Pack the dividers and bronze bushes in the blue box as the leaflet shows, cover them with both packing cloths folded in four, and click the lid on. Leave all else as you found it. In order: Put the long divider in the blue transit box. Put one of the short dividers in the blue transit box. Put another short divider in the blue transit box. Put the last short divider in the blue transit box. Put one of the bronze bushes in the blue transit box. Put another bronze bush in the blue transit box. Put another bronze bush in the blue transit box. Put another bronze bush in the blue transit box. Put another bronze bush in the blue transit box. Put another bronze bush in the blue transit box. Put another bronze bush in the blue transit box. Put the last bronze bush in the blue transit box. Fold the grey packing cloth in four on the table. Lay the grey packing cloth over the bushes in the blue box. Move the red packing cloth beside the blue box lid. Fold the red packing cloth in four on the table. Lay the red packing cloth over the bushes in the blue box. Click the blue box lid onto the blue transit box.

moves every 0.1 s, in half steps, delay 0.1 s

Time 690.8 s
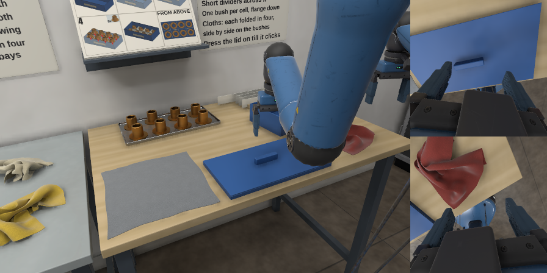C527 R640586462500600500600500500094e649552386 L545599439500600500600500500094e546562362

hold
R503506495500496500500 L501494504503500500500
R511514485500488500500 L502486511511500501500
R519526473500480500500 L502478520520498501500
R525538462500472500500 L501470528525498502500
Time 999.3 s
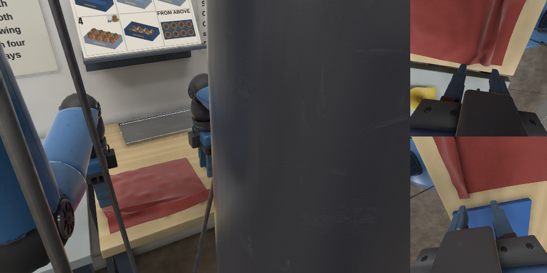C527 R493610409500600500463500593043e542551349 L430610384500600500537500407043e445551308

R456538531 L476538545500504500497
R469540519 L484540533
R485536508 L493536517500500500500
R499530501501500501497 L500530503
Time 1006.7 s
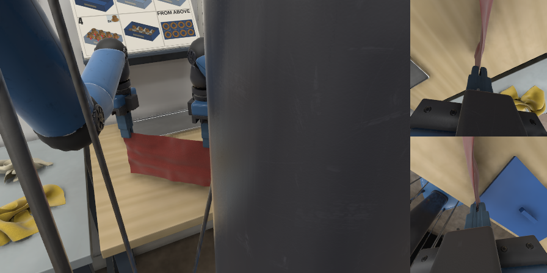C527 R497588406500600500537500593003e546551346 L439588429500600499462499407002e444537351

R505500485499534499500 L538500549501534499500
R502500485499534499500 L541498546500534500500
R501500486500534500500 L544498547500534500500
R499500487500534500500 L547498544501534499500
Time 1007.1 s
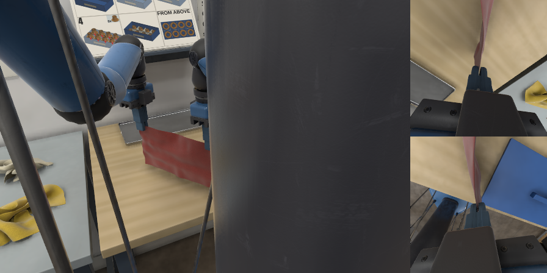C527 R498588403501600499558500582003e547551344 L447589439500600499442499419002e447532359

R496500490500534500500 L547498541501534499500
R495500491500532500500 L549498540501532501500
R496498493500528500500 L542498535501528501500
R496498496500524500500 L535500528501524499500
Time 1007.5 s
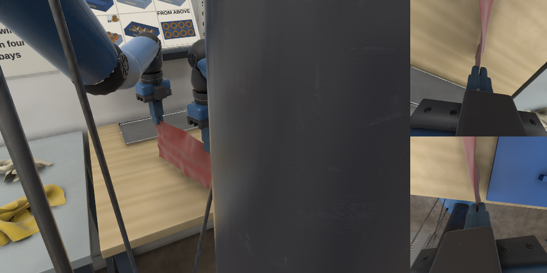C527 R497588400501600500579500562003e548551343 L459588449499600499421499438002e453521371

R497500497500518500500 L526500520501518499500
R497500497500512500500 L519498512500512500500
L508498506500506500500
L501498501
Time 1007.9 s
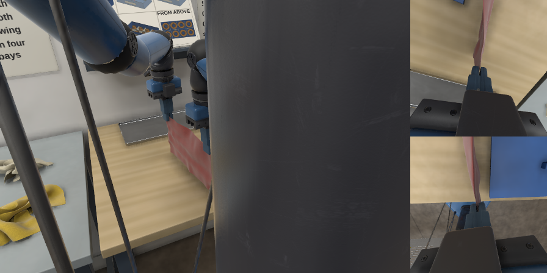C527 R496588400501600500586500552003e548551343 L464588453500600499414500448002e455516375

L500498500
hold
hold
hold
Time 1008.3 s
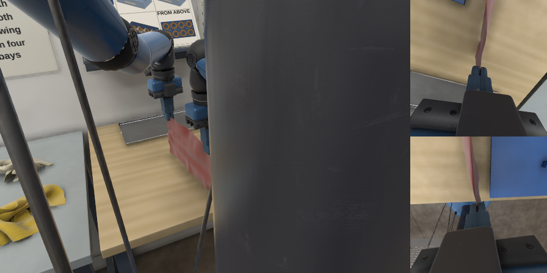C527 R496588400501600500585500552003e548551343 L464588453500600500414500449002e455516375

hold
hold
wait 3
R495506497 L495506497
R489514494 L490514495
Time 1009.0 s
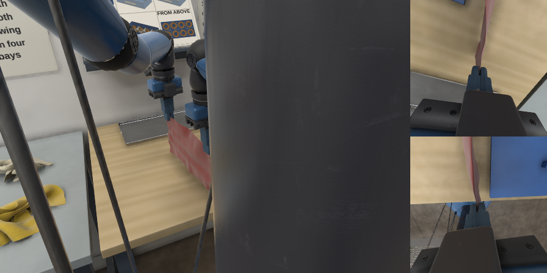C527 R496589399501600500585500552003e548551343 L464589453500600500414500449002e455516375

R485520492 L486522491
R482526489501502501500 L481526488
R480528486 L477528486501500499500
R478526485501500499500 L477528486503500497500
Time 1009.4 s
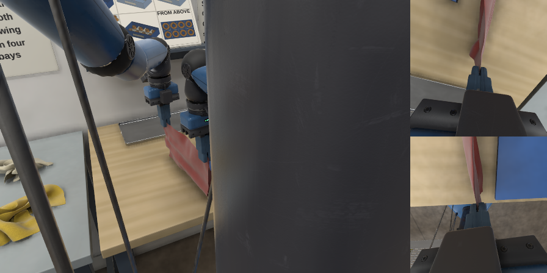C527 R492594397501600500586500551003e549551343 L460595451500600500414500448002e453519373

R477526486502500496500 L480526486502502496500
R477526486502500496500 L477524486502500496500
R477524486503500497500 L477526486502500496500
R477524486503500497500 L477526486503500497500
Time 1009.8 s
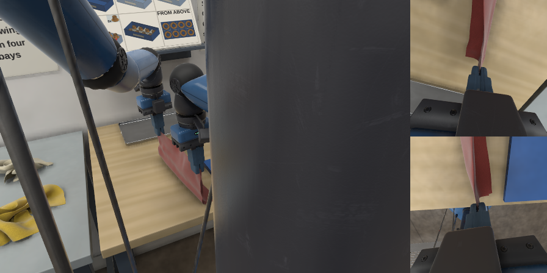C527 R487600394504600502586496552003e547551344 L455601447503600501414504449002e449523369

R477526486502500496500 L477524486504500496500
R478524485502500496500 L478526485503500495500
R477524486503500497500 L477526486502500496500
R477524486503500497500 L477524486502500496500
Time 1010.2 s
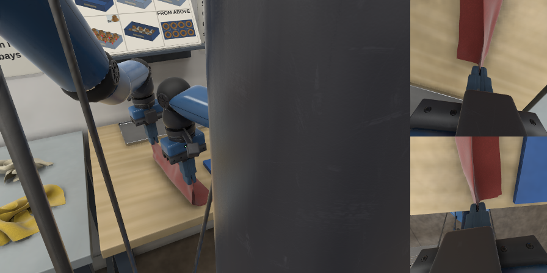C527 R482606391507600504585492551003e545551346 L449606444507600504414507449002e446527365

R477524486502500496500 L477524486502500496500
R477524486502500496500 L475524487504500496500
R477522486503500497500 L477524486504500496500
R475522484503500497500 L475524484502500496500
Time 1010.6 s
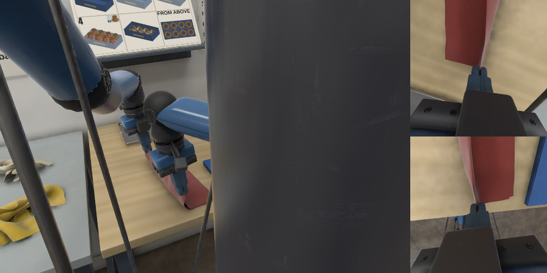C527 R476612388510599506585489551003e542551348 L444612441510599506415511449002e443530361

R475522484502500496500 L475522484502500496500
R475524484503500495500 L475522484504500496500
R475524484 L475524484504500496500
R475522484502500496500 L475522484502500496500
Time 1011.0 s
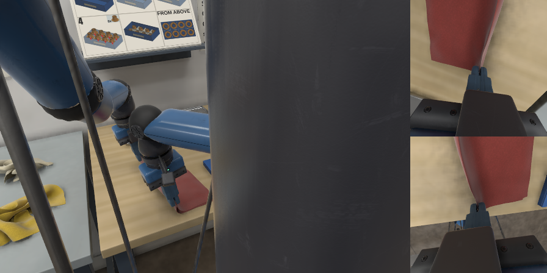C527 R471617384513599508585485551003e536550349 L439617438513599508415515449002e440533358

R475518484502500496500 L474520486502500496500
R474516483503500497500 L474518483503500495500
R475512484503500497500 L475512484
R481508488502500496500 L479508489503502497500
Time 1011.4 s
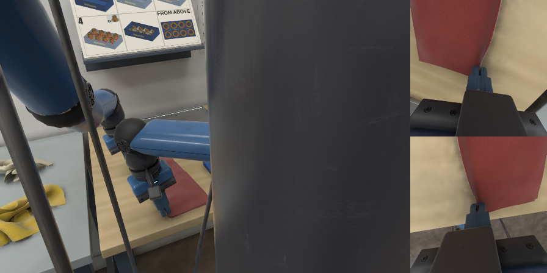C527 R465621381516598510584481551003e530549351 L433621434516598509416519449002e437534356

R485506492 L486506491
R489504494501500499500 L491504492501500499500
L495502497
hold
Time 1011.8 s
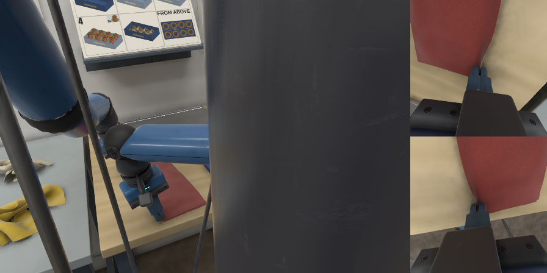C527 R463622379518598511584479551003e527549351 L430622433518598511416521450002e436535354

hold
R500500500
hold
R500500500500500500516 L499500499499500499516
hold
L500500500500500500500
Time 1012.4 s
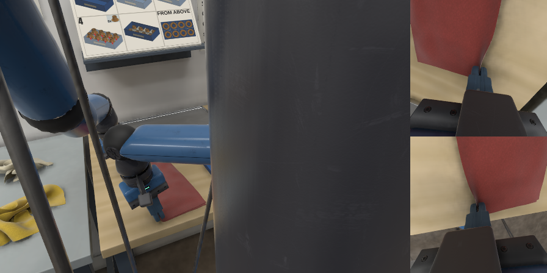C527 R463622379518598510584479551003e527549351 L430622433518598510416521450003e435535355

hold
hold
hold
hold
hold
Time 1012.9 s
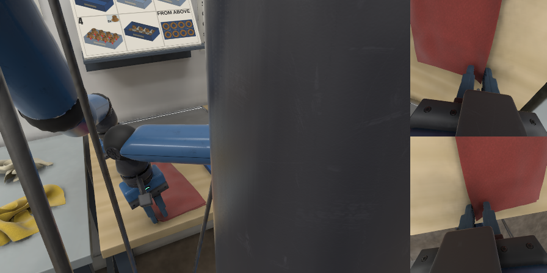C527 R463622379518598510584479551019e527549351 L430622433518598510416521450018e435535355

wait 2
R489490494495500510506 L492490494495500510506
R481480488489500518508 L482480489489500518508
R489464491489500518500 L488464492489500518500
R499452499491500514510 L496450498491500516510
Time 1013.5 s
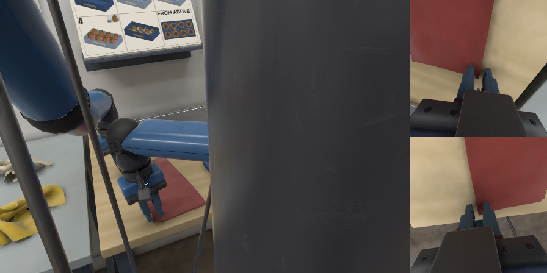C527 R460617378508600505585491552027e531549350 L428618432508600505414510449025e437535354

R504446504492500512500 L500446497491498514500
R509452510494494511500 L500450494494494511500
R517468522495482507500 L501468489497482505500
R528486531499472501503 L500486484499470501503
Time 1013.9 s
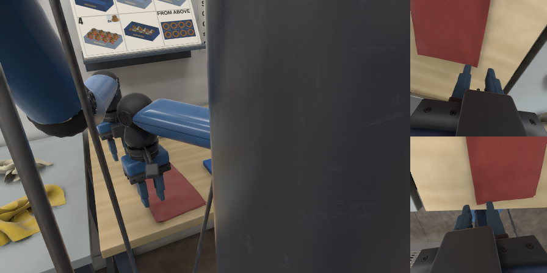C527 R462607381500600500582500557029e536550350 L428608430500600500418500443028e439537352

R530494537500466500500 L497494481497466500500
R532496539500466500500 L497496481499466499500
R533496540501466499500 L498498480500466500500
R533496540501466499503 L498496480500466500503
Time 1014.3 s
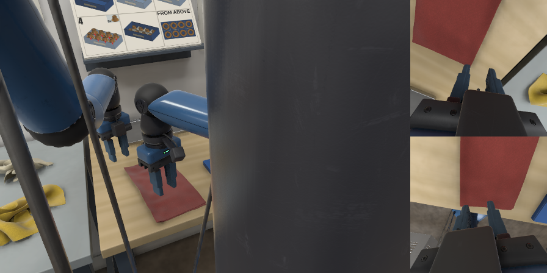C527 R469606389500600500564500577032e539550350 L427607426500600500436500423031e440539348

R533496540500466500500 L497496479500466500500
R533496540500466500500 L496496480500466500500
R532496539501466499500 L498496480500466500500
R530496540501466499503 L500496482500466500503
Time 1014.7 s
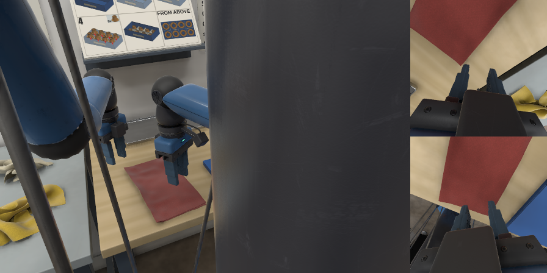C527 R477606398500600499542501591035e540551350 L427606422500600500458500409034e440542343

R523498538500466500500 L501498480500466500500
R516498536500466500500 L507498481500466500500
R505500530501466499500 L517500480499466501500
R494502527501466499500 L525502480499466501500
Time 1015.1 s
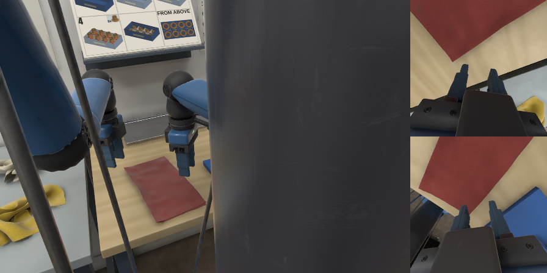C527 R480605406500600499517501599038e539550352 L428605417500600500484500401037e441544338

R489502526500466500500 L531502481500466500500
R484502525500466500500 L531504481499466499500
R483504523500466500500 L531504481499466499500
R483504526500466500500 L532504479500468500500
